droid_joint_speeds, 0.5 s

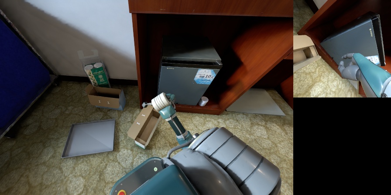R joints -9 18 7 127 -21 -100 22, 359 -370 425, -27 -32 -91, 78 -63 0, 0, tips 32 71 103, 28 110 122, 5 38 70, -10 36 61, -22 37 55. Torso joints 296. Base. Head -32 52. Camera 115 -42 1010, 52 -32 -79, -53 -85 0

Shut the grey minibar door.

[0.00, 0.00, 0.00, 0.00, 0.00, 0.00, 0.00, 0.00, -0.029, -0.124, 0.008, -0.006, -0.005, 0.002, -0.001, 0.132, 0.079, -0.006, 0.143, 0.104, -0.013, 0.127, 0.095, 0.000, 0.000, 0.000, 0.000, 0.00, 0.00]
